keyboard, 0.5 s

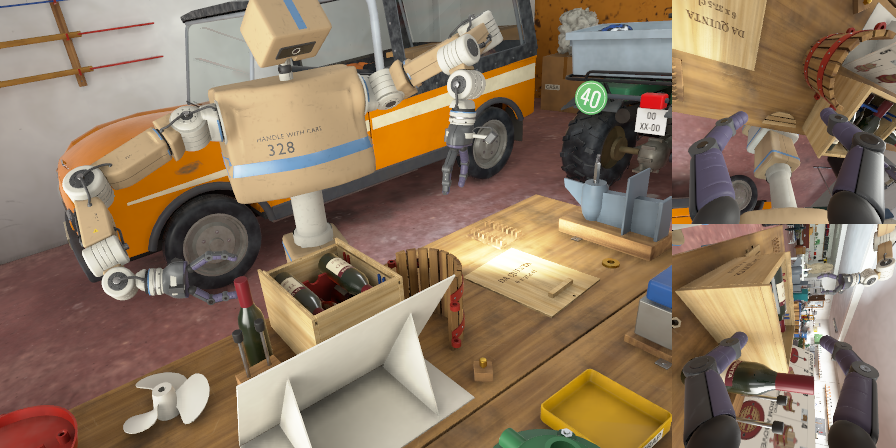R -315 530 932, 95 20 23, 21 -98 -6, 86, tips 0 -52 146, 0 51 147. L 231 437 1086, -18 98 -12, -54 -20 -82, 86, tips 0 51 146, 0 -51 146. Base. Camera 730, -6 42 91, 99 14 0

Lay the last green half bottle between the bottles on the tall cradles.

R> a9 f34 s22 i32 e16 L> x1
